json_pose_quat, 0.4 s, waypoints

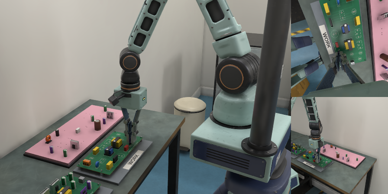R 359 78 41, 0 -1 -100, 99 15 0, 3. Base. Camera -236 931 630, 49 -78 -39, -85 -53 0
{"arm": {"position": [0.359, 0.078, 0.041], "rotation": [0.003, 0.653, 0.757, -0.001], "gripper": 0.003}, "base": [0.000, 0.000, 0.000]}

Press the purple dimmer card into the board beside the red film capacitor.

{"arm": {"position": [0.359, 0.078, 0.034], "rotation": [0.004, 0.653, 0.757, -0.001], "gripper": 0.000}}
